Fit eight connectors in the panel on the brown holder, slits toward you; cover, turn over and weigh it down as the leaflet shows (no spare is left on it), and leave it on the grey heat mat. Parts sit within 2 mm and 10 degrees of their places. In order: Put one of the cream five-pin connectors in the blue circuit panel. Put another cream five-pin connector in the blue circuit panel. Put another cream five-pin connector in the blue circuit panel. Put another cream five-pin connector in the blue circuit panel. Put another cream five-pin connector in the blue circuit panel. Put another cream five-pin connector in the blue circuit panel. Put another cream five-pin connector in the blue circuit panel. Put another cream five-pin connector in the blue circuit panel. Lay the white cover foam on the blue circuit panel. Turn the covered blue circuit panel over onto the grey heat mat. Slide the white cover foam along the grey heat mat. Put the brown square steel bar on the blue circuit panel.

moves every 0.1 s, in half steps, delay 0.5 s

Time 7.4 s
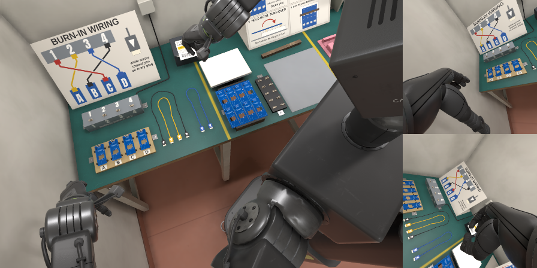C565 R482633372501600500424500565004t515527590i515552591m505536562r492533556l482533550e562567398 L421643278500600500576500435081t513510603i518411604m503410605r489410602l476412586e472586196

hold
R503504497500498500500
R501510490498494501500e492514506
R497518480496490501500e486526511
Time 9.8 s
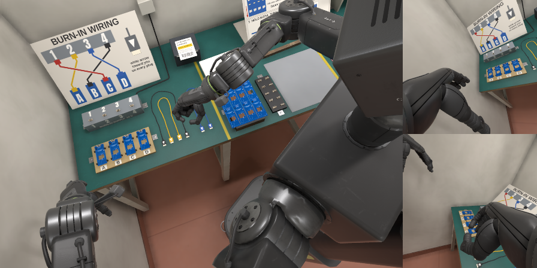C565 R474653331478585451405492530004t515527590i515552591m505536562r492533556l482533550e554633402 L422643278500600500576500435081t513510603i518411604m503410605r489410602l476412586e472586196

R551574584493550504500e625584395
R568588589499552496500e630564390
R586596592505552489500e630544390
R603602591511550482500e630526390
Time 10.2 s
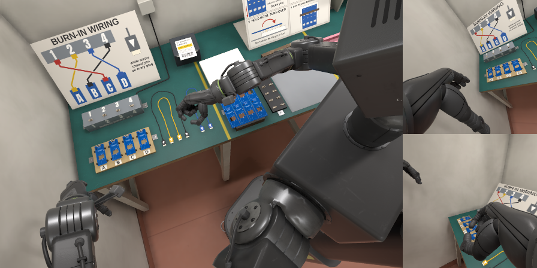C565 R474658335460572444412486546004t515527590i515552591m505536562r492533556l482533550e567659391 L422643278500600500576500435081t513510603i518411604m503410605r489410602l476412586e472586196

R620604589515548477500e628510392
R634602583519546472500e625492395
R645596574520542466500e617478401
R654586564523536463500e609464407
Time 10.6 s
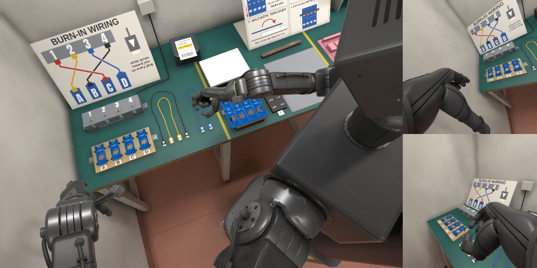C565 R483670349444569454429488569004t515527590i515552591m505536562r492533556l482533550e588674374 L422643278500600500576500435081t513510603i518411604m503410605r489410602l476412586e472586196

R657576554524530461500e600456415
R655564548524526459500e590448422
R649550540524522459500e579446431
R640538533524518461500e568444439
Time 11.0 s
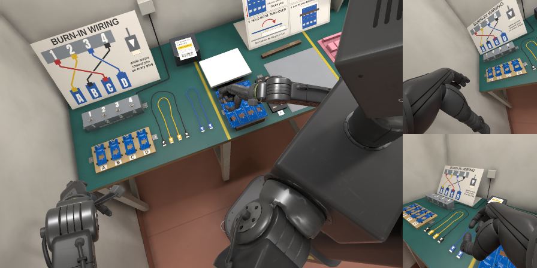C565 R503688365444579476449490585004t515527590i515552591m505536562r492533556l482533550e611676356 L422643278500600500576500435081t513510603i518411604m503410605r489410602l476412586e472586196

R630528526521514463500e559444448
R617520522518510466500e550448456
R601512517517508470500
R583508514514506475500
